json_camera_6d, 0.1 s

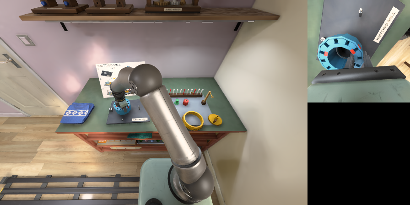R -224 51 785, -1 64 77, 55 64 -53, 25. Base. Head 0 50. Camera 725, 0 -64 -77
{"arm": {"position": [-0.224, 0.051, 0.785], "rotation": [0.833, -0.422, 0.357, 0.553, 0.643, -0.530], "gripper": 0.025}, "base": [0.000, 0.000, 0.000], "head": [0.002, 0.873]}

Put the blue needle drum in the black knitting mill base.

{"arm": {"position": [-0.224, 0.061, 0.798], "rotation": [0.833, -0.422, 0.358, 0.553, 0.647, -0.525], "gripper": 0.017}, "base": [0.000, 0.000, 0.000], "head": [0.001, 0.873]}
